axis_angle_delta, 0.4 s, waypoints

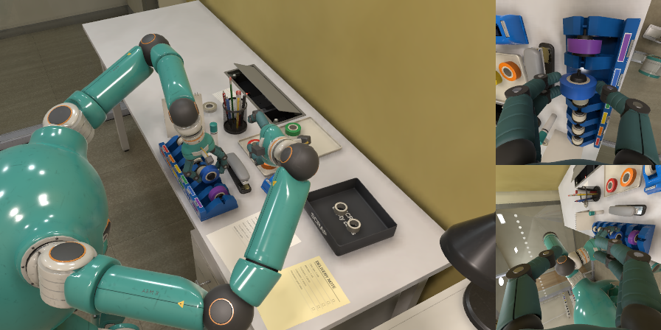R 541 -21 312, -11 91 -39, 3 -39 -92, 48, tips 0 -33 145, 12 32 147, -12 32 146. L 450 116 86, 22 6 -97, -95 -20 -23, 48, tips 0 33 145, 12 -33 146, -12 -31 146. Base. Camera 303 -826 985, 20 71 -68, 96 -27 0

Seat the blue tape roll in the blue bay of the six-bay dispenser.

right position: 0.0 0.0 0.0; thumb: 0.0 0.0 0.0; index: 0.0 0.0 0.0; middle: 0.0 0.0 0.0
left position: 0.0 0.0 -1.7; rotation: -0.41 -0.23 0.88 1.5; gripper: 3.3; thumb: 0.0 -1.4 -0.3; index: 0.0 1.2 -0.2; middle: 0.0 0.9 -0.1
base: 0.0 0.0 0.0
